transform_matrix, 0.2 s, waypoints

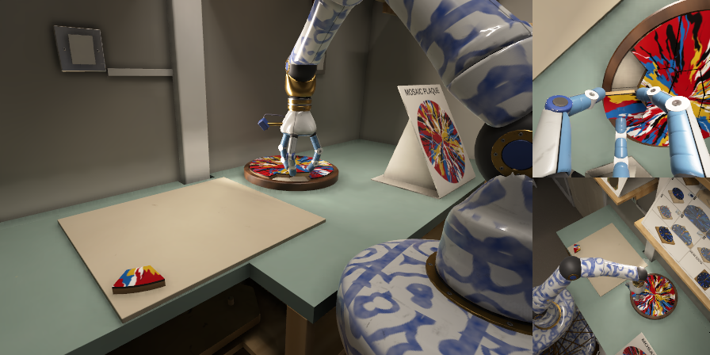R 541 -182 57, 0 0 -100, 43 -90 0, 51, tips 0 -34 146, 28 17 147, -30 17 147. Base. Camera 29 421 294, 68 -66 -32, -69 -72 1
matrix: 0.903 0.429 -0.004 0.541 0.429 -0.903 0.002 -0.182 -0.002 -0.003 -1.000 0.057; gripper: 0.051; thumb: 0.000 -0.034 0.146; index: 0.028 0.017 0.147; middle: -0.030 0.017 0.147
base: 0.000 0.000 0.000

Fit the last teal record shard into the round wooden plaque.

matrix: 0.920 0.392 -0.005 0.541 0.392 -0.920 -0.003 -0.187 -0.005 0.001 -1.000 0.055; gripper: 0.037; thumb: 0.000 -0.030 0.145; index: 0.021 0.013 0.145; middle: -0.022 0.013 0.144
